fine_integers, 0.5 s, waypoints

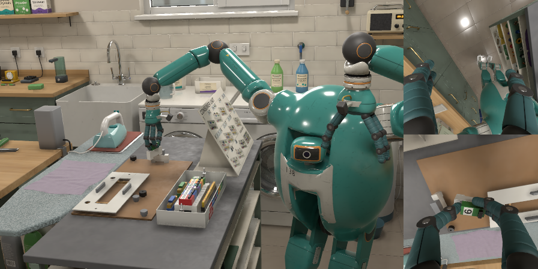R 232 -627 1016, 1 1 -100, 92 39 1, 27, tips 0 -24 145, 12 10 143, -12 30 147. L 408 305 1243, 0 0 -100, 0 -100 0, 126, tips 0 75 145, 12 -74 147, -12 -74 147. Base. Camera 1438 826 1647, -68 -67 -30, -69 72 -5
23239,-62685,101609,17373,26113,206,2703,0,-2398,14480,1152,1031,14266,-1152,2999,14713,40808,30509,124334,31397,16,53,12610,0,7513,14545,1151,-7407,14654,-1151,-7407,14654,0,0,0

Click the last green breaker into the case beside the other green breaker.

25879,-52689,102535,6557,30692,198,1227,0,-948,13937,1152,1084,14269,-1152,607,14042,40839,30506,124304,31394,17,46,12610,0,7513,14545,1151,-7407,14654,-1152,-7407,14654,-2,-2,0
